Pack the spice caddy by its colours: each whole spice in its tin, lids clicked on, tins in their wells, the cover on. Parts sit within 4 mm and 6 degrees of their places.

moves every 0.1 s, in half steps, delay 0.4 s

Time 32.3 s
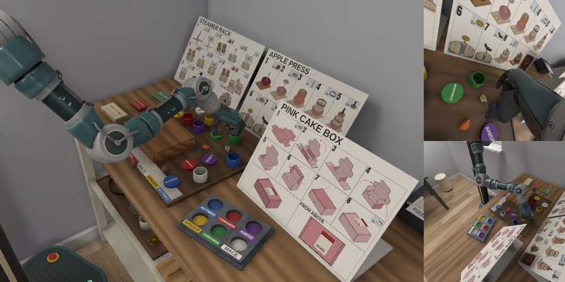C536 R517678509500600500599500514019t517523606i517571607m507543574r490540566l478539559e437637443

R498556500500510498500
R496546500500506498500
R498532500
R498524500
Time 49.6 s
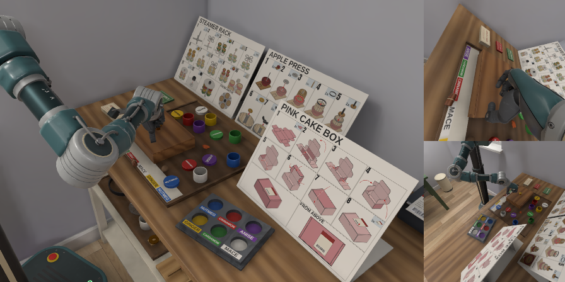C536 R452674501511599504475499597023t517520607i516573608m506544574r490540566l478539559e438612398

hold
hold
hold
hold
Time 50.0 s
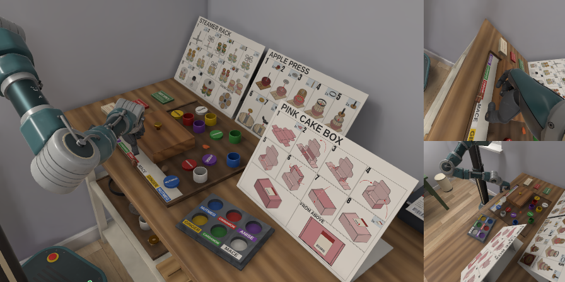C536 R440678490514599506462500592023t517520607i516573608m506544574r490540566l479539560e433606389

hold
hold
R498500502
hold
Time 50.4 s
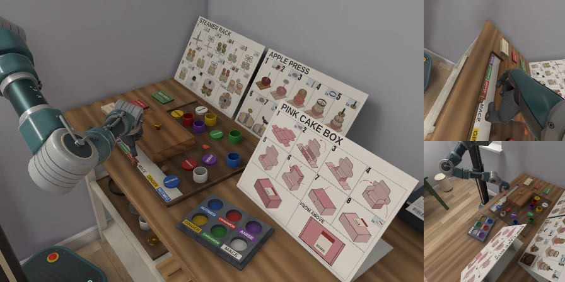C536 R439678489514599506462500592023t517520607i516573608m506544574r490540566l479539560e432605388

hold
R500510502502502496500
R500524502503504490500
R500546502506510484500
R498558502508512481500
R496558500508510483500
R498546500503506488500
R500534502
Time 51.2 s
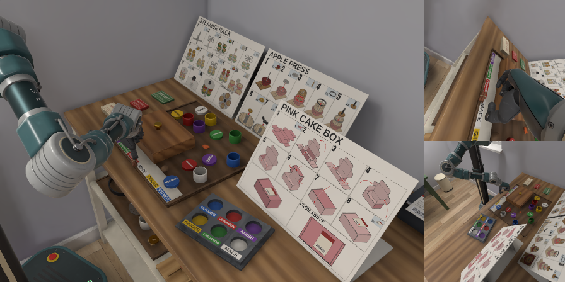C536 R440683489520598507464500593023t517520607i516573608m506544574r490540566l479539560e428610388

R500526502500500498500
hold
hold
hold
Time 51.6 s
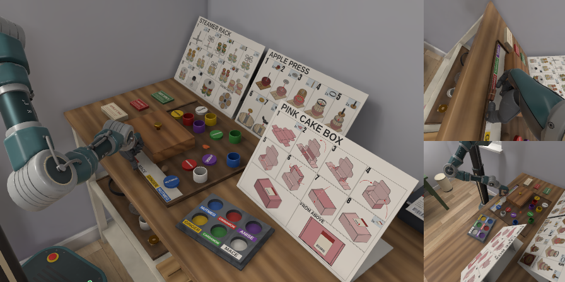C536 R440692489528596509469500595023t517520607i516573608m506544574r490540566l479539560e420617388

Rt501506500i501496501
hold
Ri500495500
Ri500495500
Ri501495500
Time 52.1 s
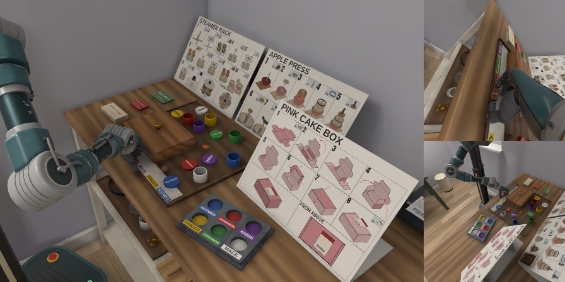C536 R440694490528595509469500595022t517521607i517572607m506544574r490540566l479539560e419619389

Rt500501500
Rt499499499i500499500l500500499
Rt500501498m500500497r500500497l500500497
R498496500
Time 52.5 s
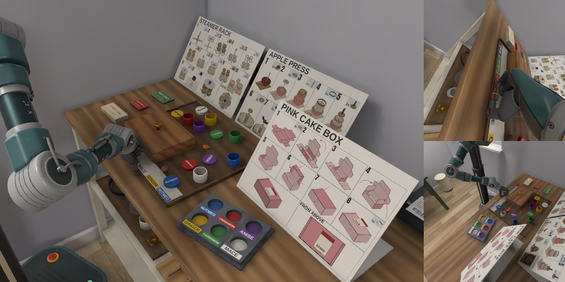C536 R440694490528595509469500595015t517526607i517567607m506544574r490540566l479539560e419619389

R498482500t500504499i500497500m500500497r500500497l500500497
R503460508500502500500t500502500m500500497r500500497l500500498e503492494
R510436519500504500500m500500497l500501498e508494501
R521418536500508500500r500501498
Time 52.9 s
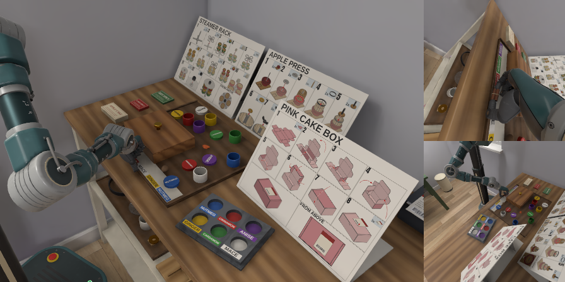C536 R440694490528596509469500595014t517526606i517566607m506544571r490540563l479539557e419619389

R533408549500510500500
R546420567500514500500
R556444582500516500500
R565470595500520500500
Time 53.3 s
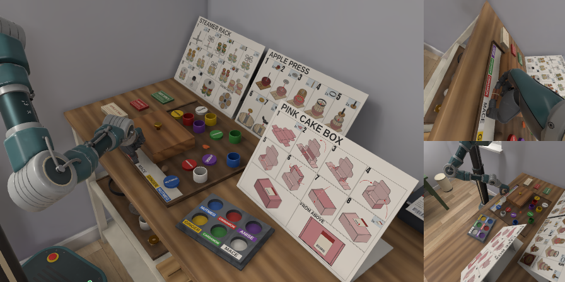C536 R442685492528596509471500596013t517527606i517566608m506544568r490540561l478540555e419618388

R571488599500520498500e536556604
R569498599500520498500e527556611
R569500599500520498500e523546615
R569498599500522500500e521536617
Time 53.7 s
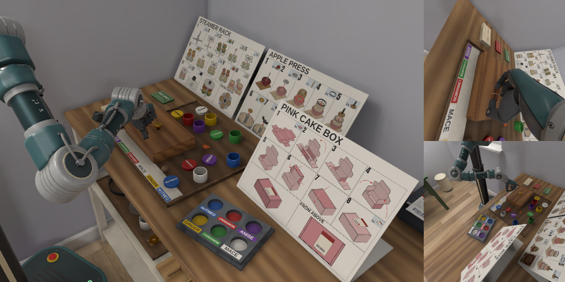C536 R452671505529596506480500598013t517527606i517566608m506544568r490541560l478540555e427622397

R569500599502522500500e517526618
R567506595502520498500i500497498e511520614
R564514589500518498500m500500499l500500499
R551518573500516498500
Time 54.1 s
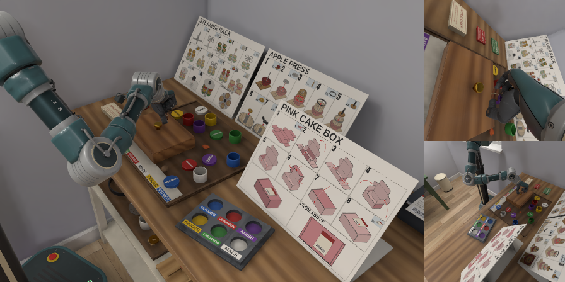C536 R468670528529596500497501600013t517527606i517566608m506544568r490541560l478540555e435634426

R533516551502512498500r499501499
R516510526
R505504509
R500500500500500498500
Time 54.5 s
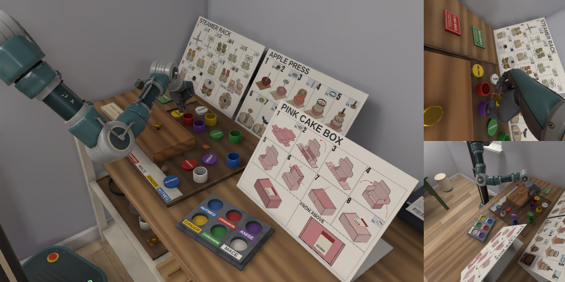C536 R480672544529596497508501600013t517527606i517566607m506544567r490541560l478540554e437637443

Rr500499501
Rm500500501l501500501
hold
hold
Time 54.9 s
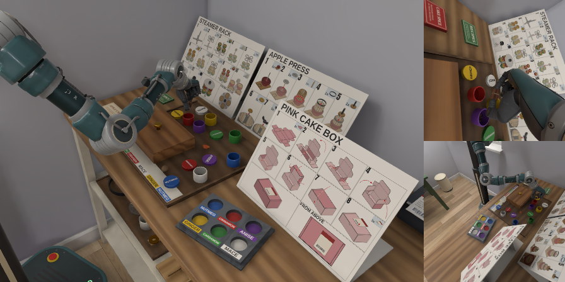C536 R484674550529596497512500599013t517527606i517566607m506544567r490542559l478540554e437637452

hold
R496498498
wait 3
R496512500
R494526501
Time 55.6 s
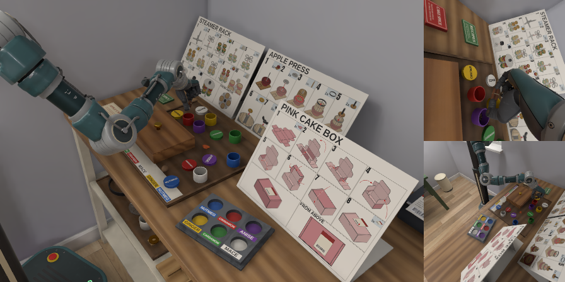C536 R484674549529596496512500599013t517527606i517566607m506544568r490541560l479540555e437637452

R492540503
R492546503
R492542501
R494530499
R498514500
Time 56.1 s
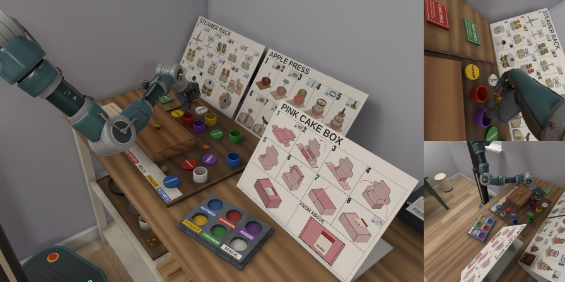C536 R483679550529595496512500599013t517527606i517566607m506544568r490541560l479540555e436638452

hold
hold
hold
hold
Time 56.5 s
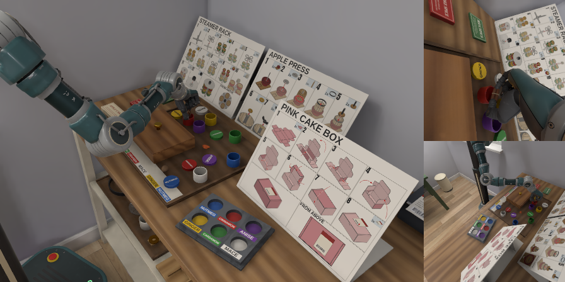C536 R482685550529596496512500599013t517527606i517566607m506544568r490541560l479540555e434639452

hold
R498496500
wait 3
Ri500499500
R498496500t499500500i500499500
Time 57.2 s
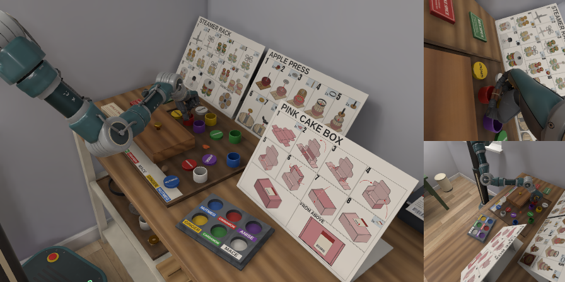C536 R483685550529596496512500599013t517527606i517566607m506544568r490541560l479540555e434639452

Rt500499500i500501500
Rt500498500i500502500
R496498500t500497500i500502499
R496494500t500497500i500503500
R498482496500502500500t499497500i499504500m500500502r500500501l500500501
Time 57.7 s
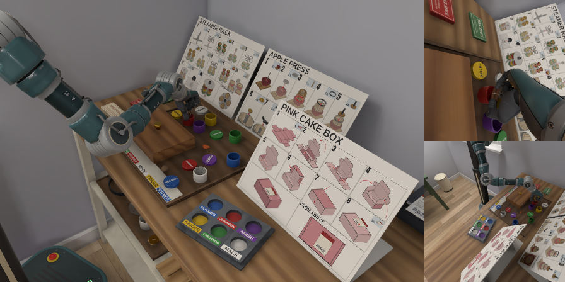C536 R483685550529596496512500599014t517526606i517567608m506544568r490541560l479540555e434639453

R503468486502504502500m500500504r500499503l500499502
R519468450503512510500m500500505r500499504l500498503
R535478413506522519500l501499503
R547488386506528523500m500500502r500500502
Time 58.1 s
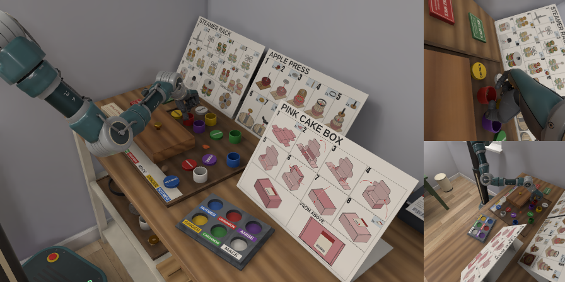C536 R483684550529596496512500599019t517523606i517570607m506544568r490541561l479540555e434639452

R550490380508530525500r500500502l500500502
R550492380508530525500m500500501l500500501
R545492390508528523500e498484434
R534494415504520517500
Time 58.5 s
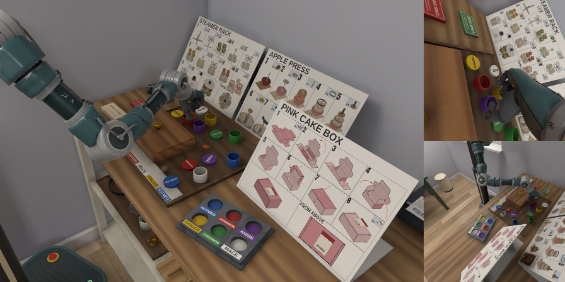C536 R487679539521598496523499597021t516522606i517572607m506544573r490540564l479539558e436638445

R522496444503514512500
R509498473
hold
R498498500
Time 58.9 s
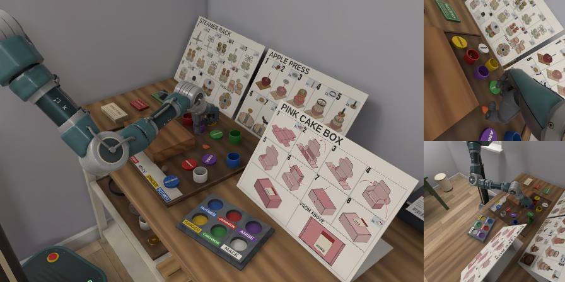C536 R497678516504600500542499591021t516522606i517572607m506543574r490540566l479539559e437634429

hold
hold
R498510500500502500500t500501500i500499500
R496524500500506500500t501503499i501497499m500500498r500500499l500501499
R496546500500510500500t500502500i500498500m499500500r500500501l501500500
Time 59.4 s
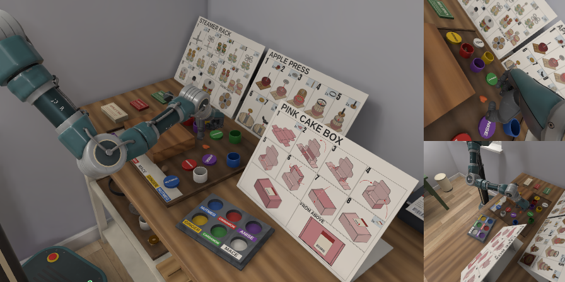C536 R499678511500600500545500589021t516522606i517572607m506544574r490540566l479539559e436633425

R496558500500512500500t500501500r501500500
R496558498500510498500t500502500i500498500m500500498r500501498l500500498
R498546498500506498500t500499500i500499500m501500500r500501500l500500501
R498534498t500502499i500497499m501500499r500500499l500500499
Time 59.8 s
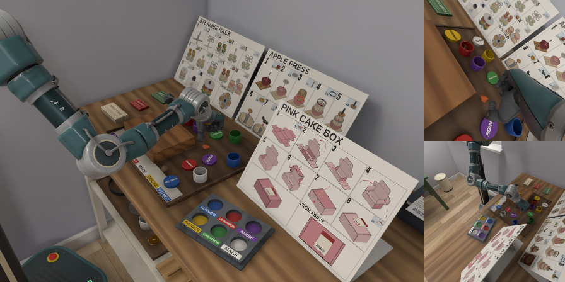C536 R499683511500600500549500587018t517524606i517570607m506544573r490540566l479539559e435635426

R498524500t501500500i500500501m500500502r500499501l500500501
R496512500
hold
R496500500
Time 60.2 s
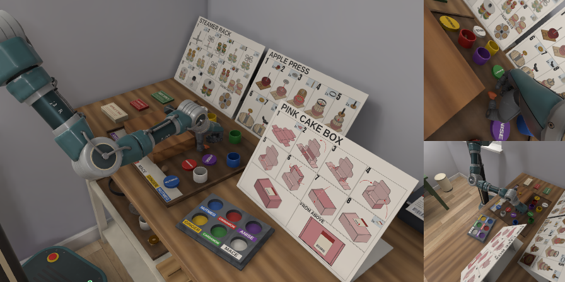C536 R499692510500600500553500585017t517524606i517569607m506543573r490541565l479539559e432637428

Ri500501500
hold
Rt500505500i500496500
hold
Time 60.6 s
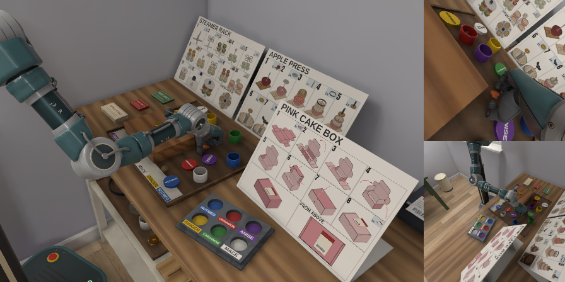C536 R499694510500600500553500585016t518525606i517568607m506543574r490540566l478539559e431638429

Ri500496501
Ri500496501
Rt500501501i501496501
Rt500502500i501495500
Rt500503500i501495500
Rt500500499i500499500
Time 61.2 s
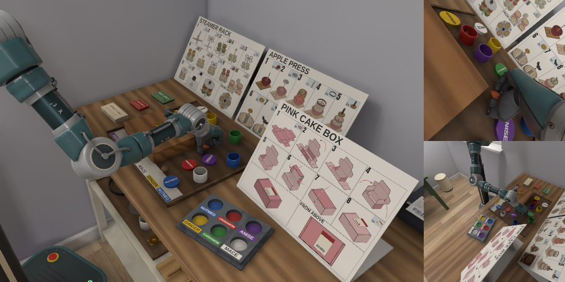C536 R499695511500600500553500585010t518530606i518565607m506543574r490540566l478539559e431638429

Rt500502499i500498499m500500498r500501499l501500499
Rm500500497r500500497l501500497
R498494498t500503499i500497499m500500497
R498482498m500500497r500500497l500500497
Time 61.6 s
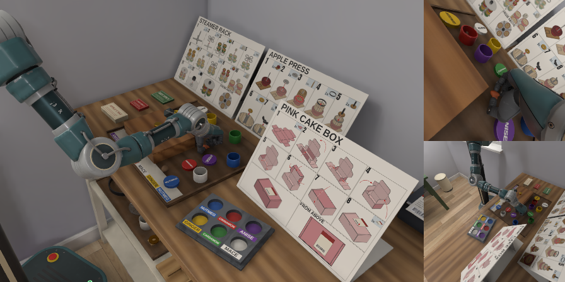C536 R499694511500600500553500585006t517531607i518561608m506543574r490540566l478539559e432638429

R497466488500502500500i501496499m500500497r500500497
R493454467500506500500m500500497l500501498
R490450439500508500500
R488452412500510500500m500501498r500501499l500501499
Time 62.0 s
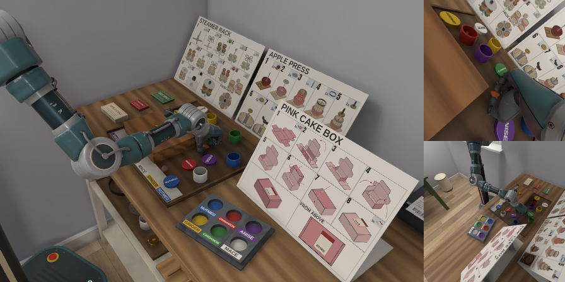C536 R499694510500600500553500585006t517532606i518561608m506544571r490540563l479539556e432638428

R488456398500512500500e470480419
R484460394500514500500
R486462398500514500500i500496498r499501499
R487464404498512500500
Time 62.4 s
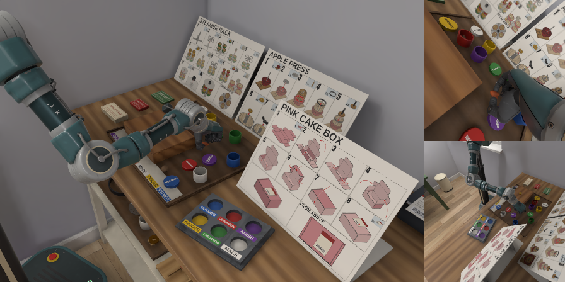C536 R498686502500600500556500583005t517532606i519560608m506544568r490540560l479540554e430635417

R489470423498510502500
R491480445500506502500
R495488469500504500500
hold
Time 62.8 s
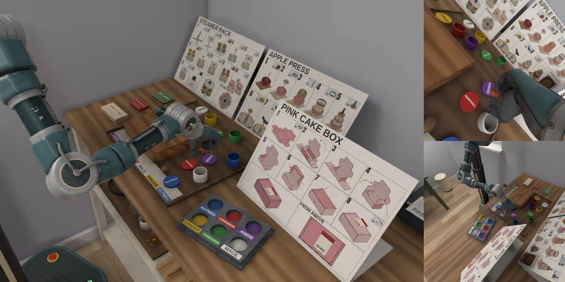C536 R496678481501600501564499577005t517532606i518560608m506545567r490541559l479540554e422630402

hold
hold
hold
hold
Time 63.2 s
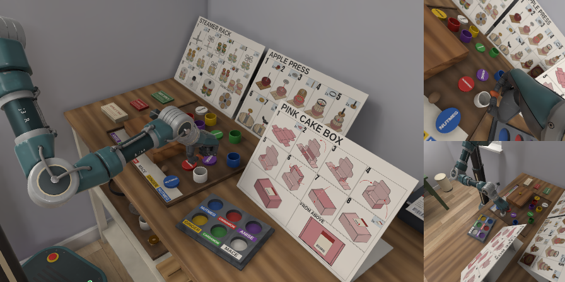C536 R494674471500600500567500574005t517532606i518560608m506545567r490541559l478540554e418628397

R498502502
hold
hold
hold
R498512500
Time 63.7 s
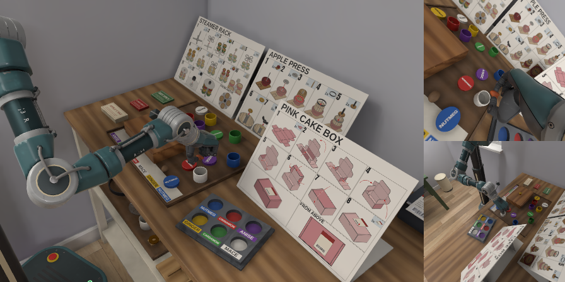C536 R494674471500600500567500574005t517532606i518560608m506545567r490541559l478540554e418628397

R498526502
R498542502
R498548504
R498544502
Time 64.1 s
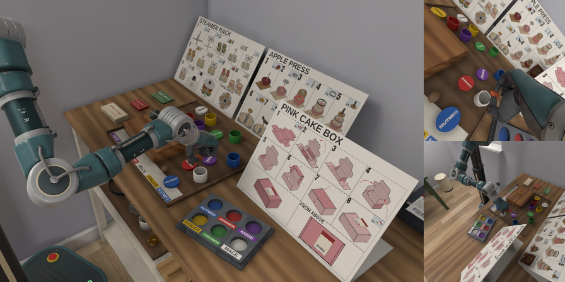C536 R494675471500600500567500574005t517532606i518560608m506545567r490541559l478540554e418629397

R498530502
R498514500
hold
hold
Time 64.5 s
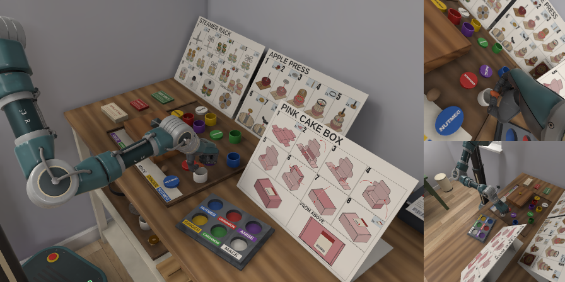C536 R494684471500600500567500574005t517532606i518560608m506545567r490541559l478540554e417631399

hold
Rt500501500i500498499
R498496500t500499500i500499500
Ri500501500
Rt500498500i500502500
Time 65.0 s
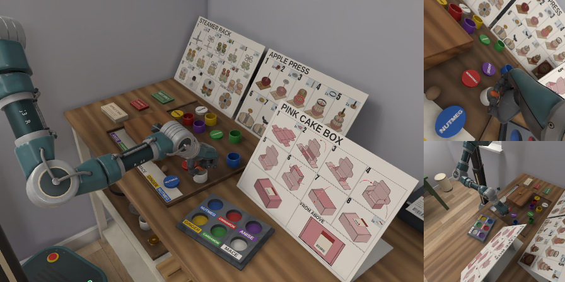C536 R495686471500600500567500574005t517532606i518560608m506545567r490541559l478540554e416632400

Rt500498500i500503499
R496496502t500497500i500503500
R494482501500504500500t499493500i499507500m500499503r500500502l500500502
R485468505498510500500t499495500i499506500m500499505l500500503
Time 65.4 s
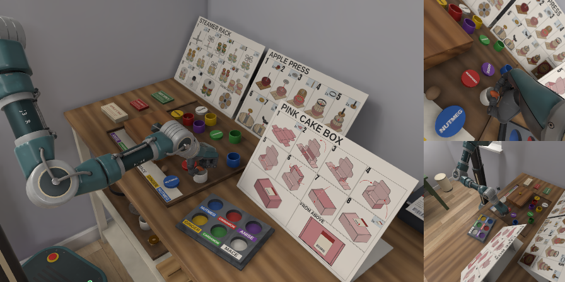C536 R495686471500600500567500574008t517531606i518562609m506545567r490541559l478540554e416632400

R467470511496528500500m500499505
R446480515492546497500m500500504r500500502
R432490519490560495500l500500502
R430492521490564495500r500500502
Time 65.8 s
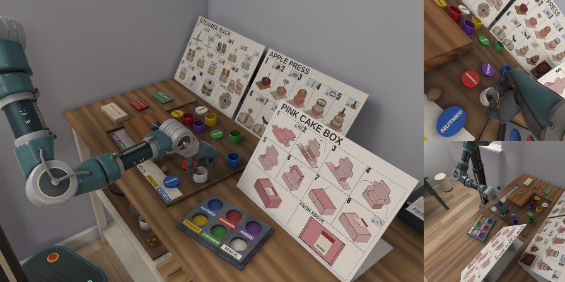C536 R494683472500600500569500572017t517524606i517569608m506544570r490541561l478540555e416632399

R432494521490564495500m500500501r500500502
R434496520488562497500r500500502
R434496520488562497500l501499501
R436496520490558497500r500499501e461532573
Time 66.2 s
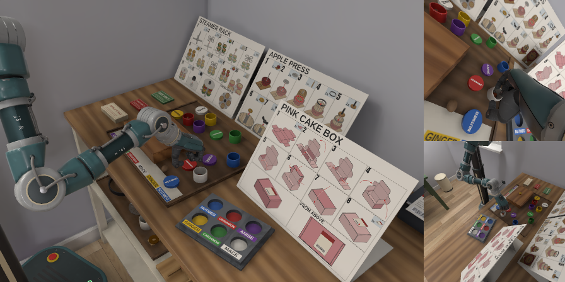C536 R482680475501600494591501542018t516524606i517570608m506544573r490541563l478540558e402642407

R450496515492544497500r500499501e486516543
R467498509494530497500e502506522
R484500502e503504512
Re501502508
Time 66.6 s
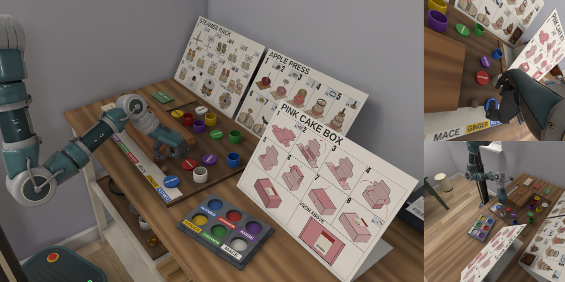C536 R469679478499599488600501501018t516524606i517570608m506543574r490541565l478540559e391651422

R498498502
hold
hold
R498508500502510500500e509496495
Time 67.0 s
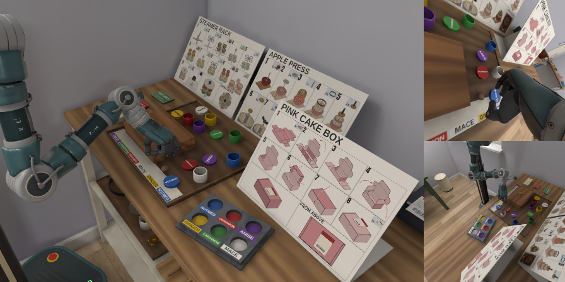C536 R465679479499599486599500488018t516524606i517570608m506543574r490540566l479539559e391652425

R498518500506520499500e509496493
R498534502515534495500e500500502
R498546504519542494500e493504505
R496554504517540494500e500502502
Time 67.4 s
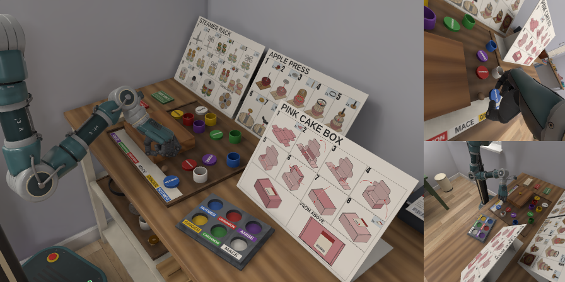C536 R465679479499599485599500488018t516524606i517570608m506543574r490540566l479539559e391652425

R498552502513530495500e506498497
R498544500506516497500e505498494
R498530500504506500500
R498516500502502500500
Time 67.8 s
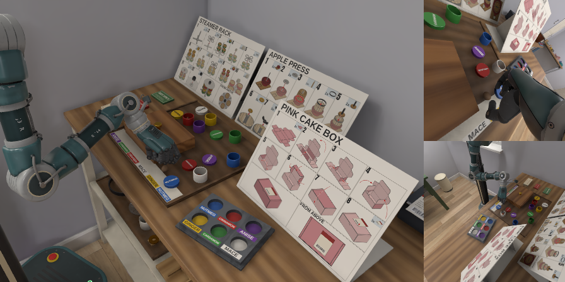C536 R465686480499600496593499464018t516524606i517570608m506543574r490540566l479539559e391652426

R498504500
hold
hold
Rt501505500i501495500
